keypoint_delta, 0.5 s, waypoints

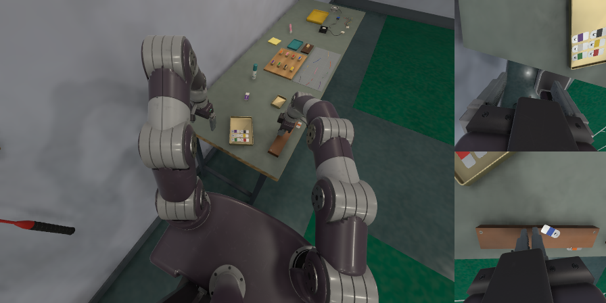R 268 700 524, -7 99 9, 35 -6 93, 11. L -110 627 518, 0 100 0, 89 0 -45, 94. Camera 745, 0 86 51, 100 0 0

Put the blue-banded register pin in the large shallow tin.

R509499501472496506482499501 L500500500500500500500500500
